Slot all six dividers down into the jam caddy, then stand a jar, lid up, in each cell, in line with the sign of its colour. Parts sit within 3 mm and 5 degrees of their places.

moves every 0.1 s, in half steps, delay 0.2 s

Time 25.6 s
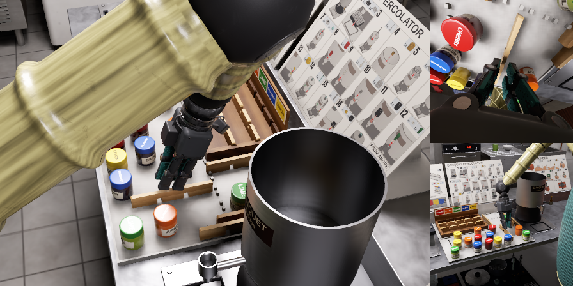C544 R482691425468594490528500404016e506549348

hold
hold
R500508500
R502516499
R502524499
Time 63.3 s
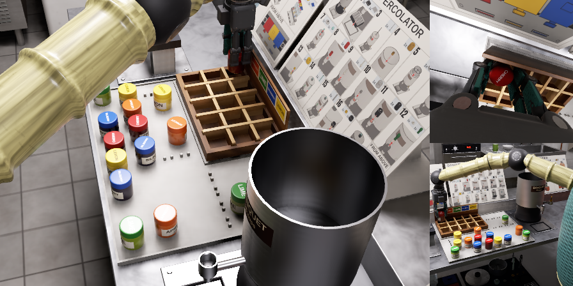C544 R517685524500600500528500404041e479591415

R500532500
R499528498
R499520498
R500508500
hold
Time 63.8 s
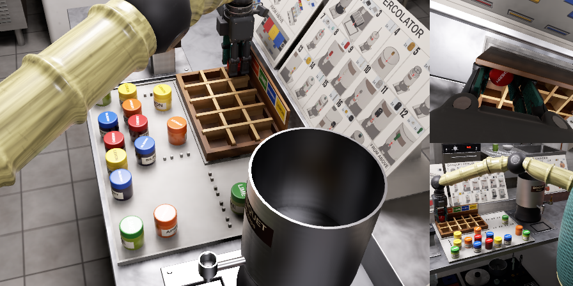C544 R517693524500600500528500404041e479595416

hold
R500502500500500500513
hold
hold
hold
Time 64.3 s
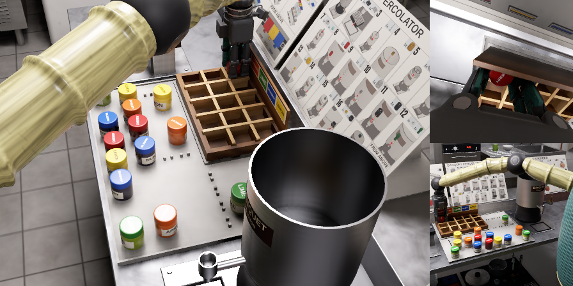C544 R517693524500600500528500404046e479596416

R498492501
R498478501
R499462498
R498446497e505466486
R490450490500496500496
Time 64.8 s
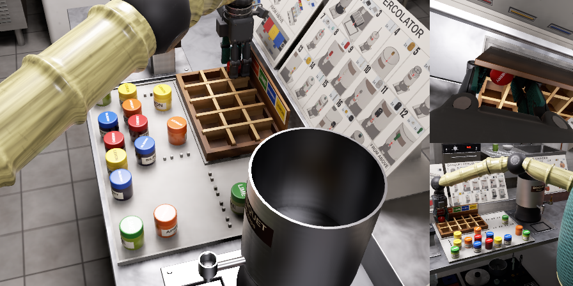C544 R517690524500600500528500404054e479593416

R478470477500488500500
R461488462500478500500
R446496445500470500500
R437498437500466500500
R432498433498464501500e517434450
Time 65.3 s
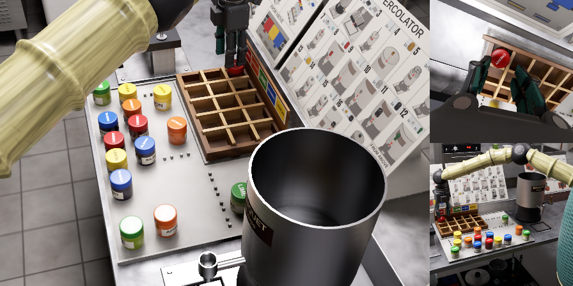C544 R510682517501600501539500408050e482576408

R431498432498464501500e517442450
R432500433498464501500
R432498433498464501500
R431498432498464501500
R431500432498464501500e508462461
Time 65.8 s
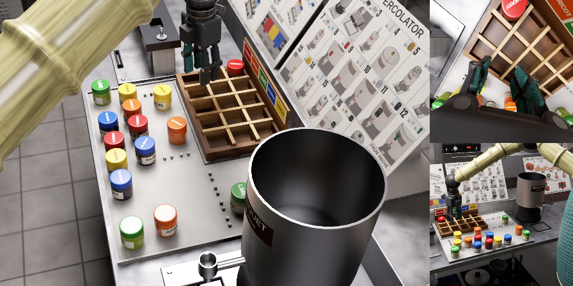C544 R490682497501600501570500429050e484559395

R432500433497464502500e511468462
R434500432497464502500e506468465
R432500433498464501500e502468466
R429500433498464501500e500470470
R432500433498464501500e498470471
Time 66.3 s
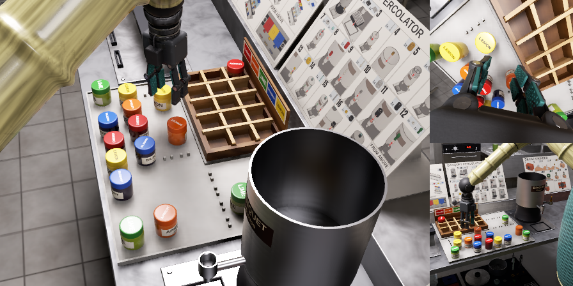C544 R472682479501600501590500456050e485548385

R436502435498464501500e499474476
R439506439498466501500e498480481
R446512448498472501500e496486488
R456518458498478501500e496494495
R469520469498482501500e498500501
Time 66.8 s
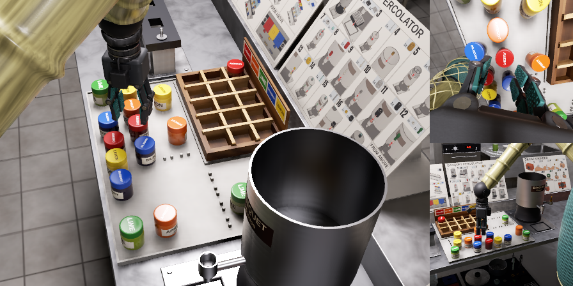C544 R456683463501600501599500485050e483541380

R481518482500490500500e499502506
R489514488500494500500e500504507
R495510496e501504504
Re501504502
R500502500
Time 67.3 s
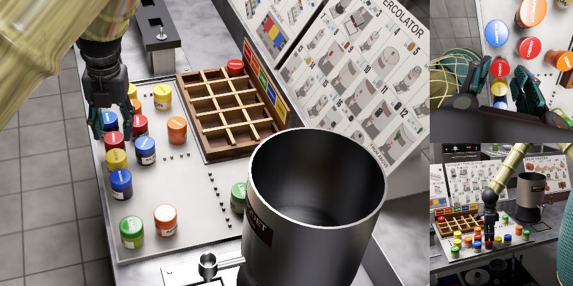C544 R450687456500600501600500497050e482541381

hold
hold
hold
R500510500
R500522500
R498532501
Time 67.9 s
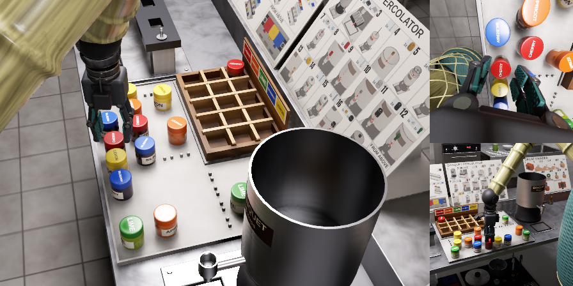C544 R450688456500600500600500497050e482542381

R498534501
R500522500
hold
hold
R499498498500500500484
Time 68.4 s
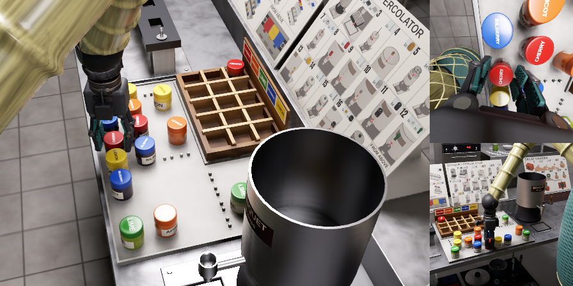C544 R450695457500600500600500497050e482545385

hold
hold
hold
hold
hold
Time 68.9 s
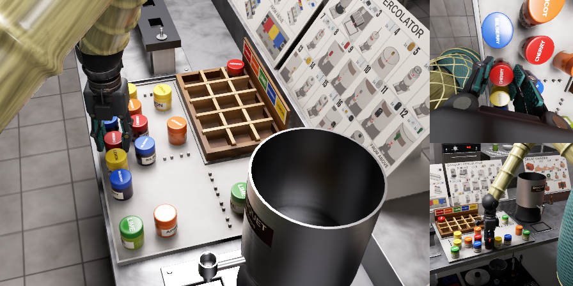C544 R450695456500600500600500497042e482544385

R500486500500500500490
R501466502
R504438505500502500500e508474464
R508418511500508500500e509470456
R523422528500516500500
R537440545500524500500
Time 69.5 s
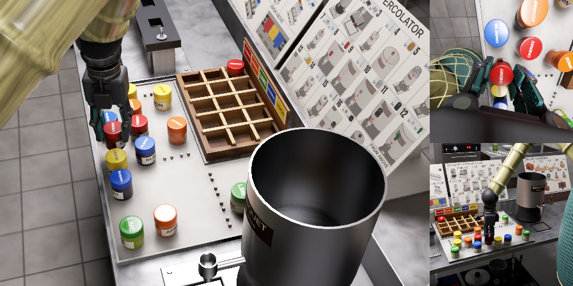C544 R451682458500600501600500494042e482539378

R547466559498532501500
R554488565500536500500e503520520
R557498565502538499500
R557500565502538499500
R555498566502536499500
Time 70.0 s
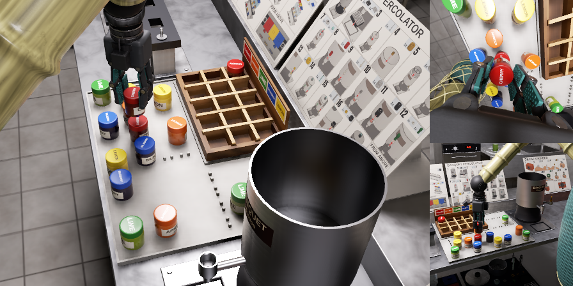C544 R464674473500600500594500465042e483541380

R554500565502536499500e498530534
R555502563502538499500
R557500565502538499500
R554500565502536499500
R555500566502536499500e493540540
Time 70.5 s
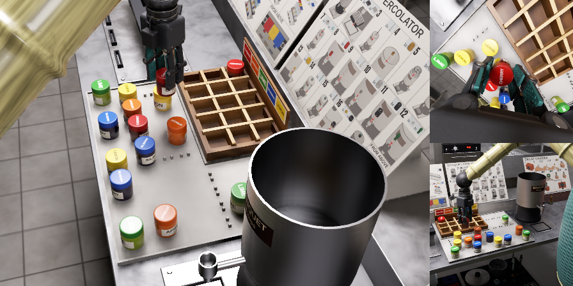C544 R481674493500600500573500431042e481549390

R557500565502536499500e495544539
R557500565502538499500e491546542
R554500565502538499500
R550504560502534499500
R544512552502530499500
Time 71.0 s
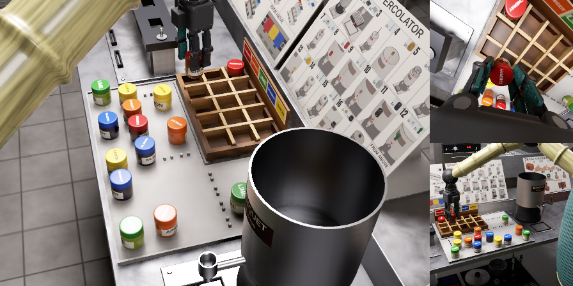C544 R496674511500600500545500411042e479562402

R537520542502524499500
R526526531502516499500
R517530520500512497500
R508528511
R502524503500502500500
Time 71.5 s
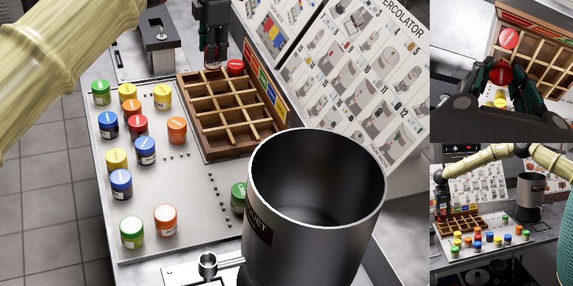C544 R503680519500600500528500404042e477575411

R502514499
R500508500
hold
R499500498
hold
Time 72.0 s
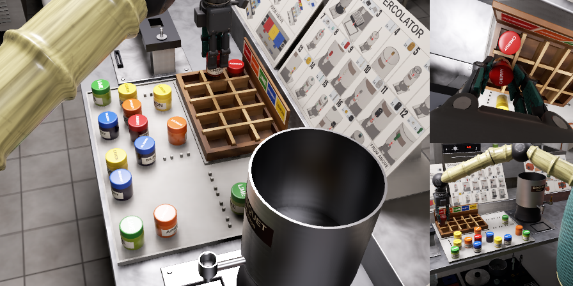C544 R504684520500600500528500404042e477578412

hold
hold
hold
R499504498
R499512498
R499522498e507514500
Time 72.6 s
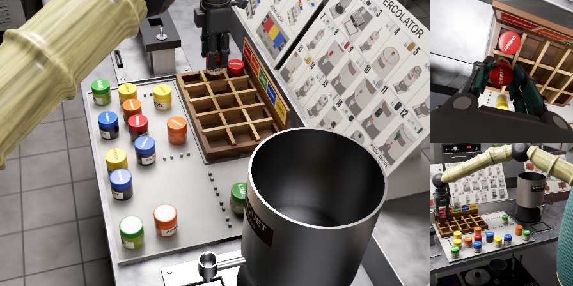C544 R504684520500600500528500404042e477578412

R498530501
R500530500
R500526500
R500518500502500499500
R500510500
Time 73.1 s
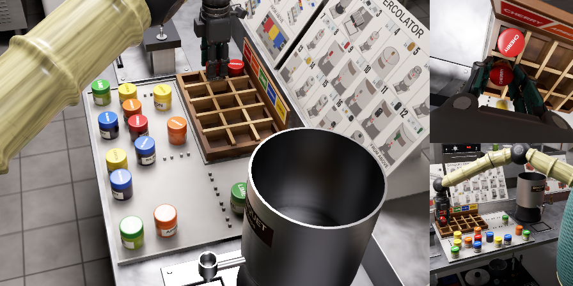C544 R504692520500600500528500404042e478582413

hold
hold
R500502500500500500512
hold
hold
hold
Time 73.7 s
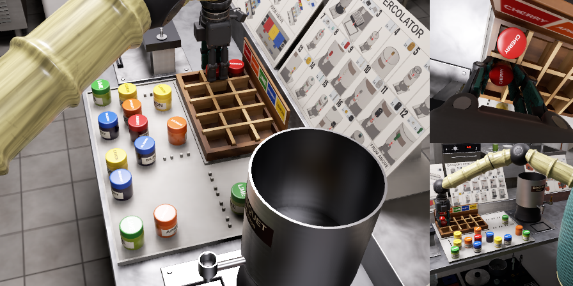C544 R504693520500600501528501404050e478583413

R497490500
R497476500
R499460498
R498448497498498501500
R493452490498492501496
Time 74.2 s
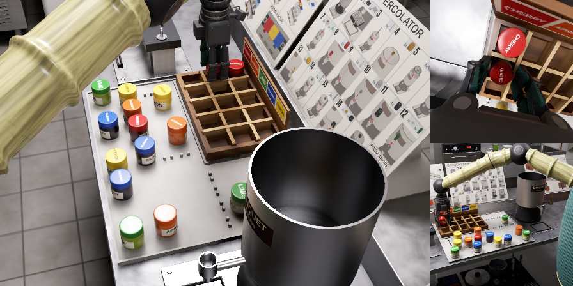C544 R503690520500600501528501404054e477580413

R482472479500484500500e509464478
R469490466500476500500e514460469
R459496456500470500500e513456468
R456498448500464500500
R452498446498462501500
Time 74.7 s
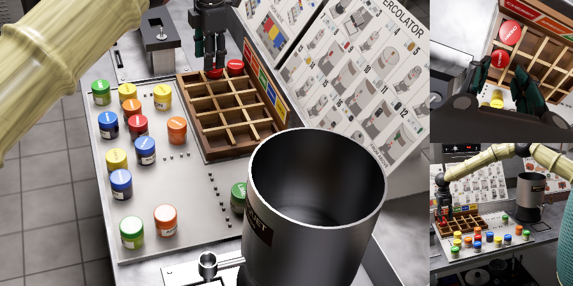C544 R498682514500600501541500409050e479569406

R453498445498464501500
R453500448498464501500
R453500448498462501500e515472464
R453500448498464501500e516476465
R455500447498464501500
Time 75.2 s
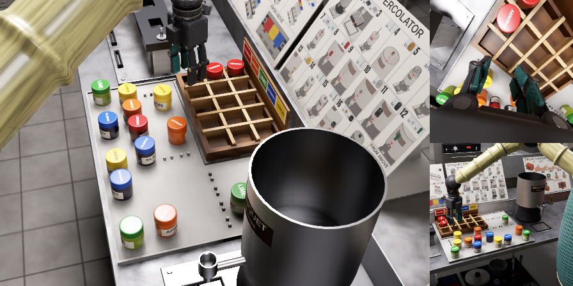C544 R486682499500600501570500429050e482557396

R453500448498464501500
R453500448498464501500
R455500447500464500500e511480469
R456502448500464500500
R457506450498464501500
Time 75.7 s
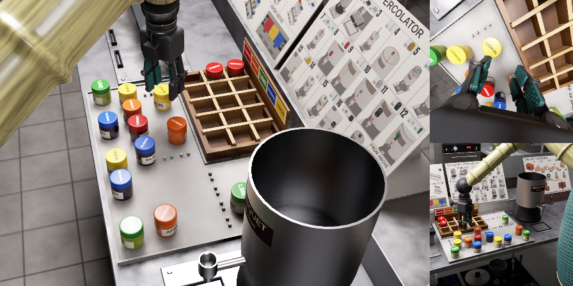C544 R472682483501600501592500460050e484550388

R459512456498468501500
R467516463498474501500
R477518472498482501500
R487518482500488500500
R491516492500494500500
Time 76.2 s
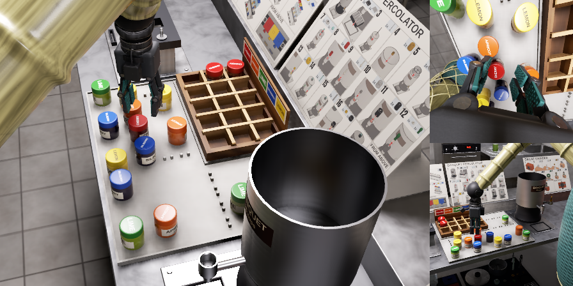C544 R463685472500600500599500485050e485547384

R495510496e508510501
R499504498e509508498
Re503504500
hold
R497500500500498500500
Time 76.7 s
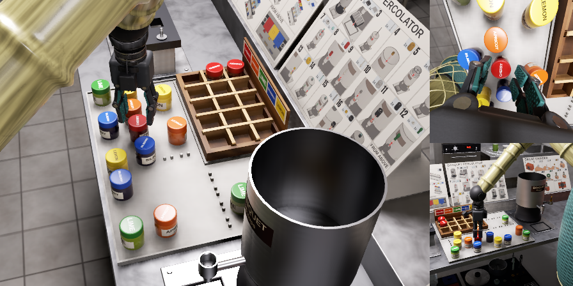C544 R461688471500600500599500489050e486548384

hold
hold
R500500500
R500506500
R500518500
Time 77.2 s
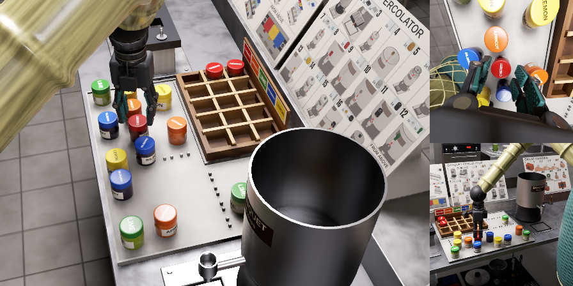C544 R461688471500600500599500490050e486549384

R497528500
R497534500
R498528501
R500512500
hold
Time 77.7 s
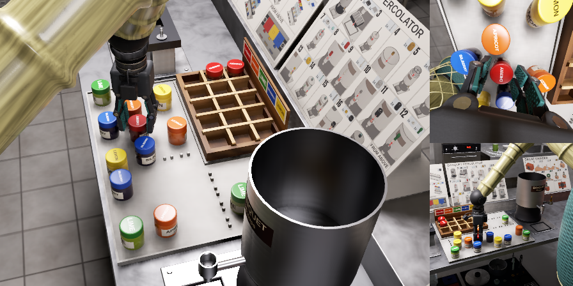C544 R461695471500600500599500490050e486552388

hold
R500500500500500500484
hold
hold
hold
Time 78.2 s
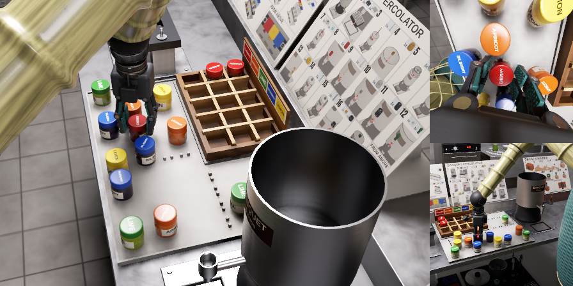C544 R461695471500600500599500490042e486552388

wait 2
R500484500
R500466500
R500438500e501470469
R498418501500502500500e501464462
R504420509500508500500
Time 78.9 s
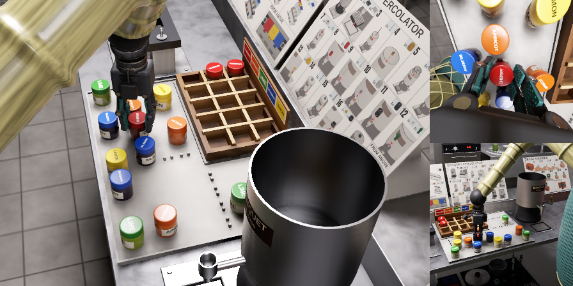C544 R461690470500600500599500490042e485548384

R513438520500516500500
R522466536498524501500
R529488546498532501500
R532500549500536500500e490516527
R530500550502538499500e489516528
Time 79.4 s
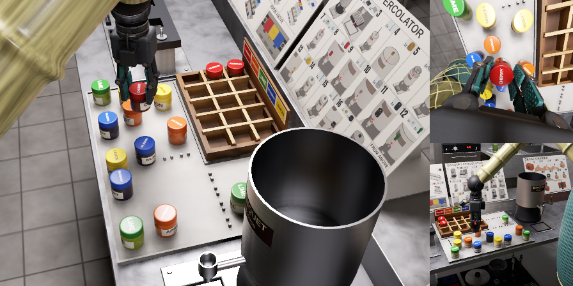C544 R464674476500600500597500475042e483544383

R531498551502538499500
R533498550502538499500
R532500549502536499500
R532500549502536499500
R532498549502538499500e489522531
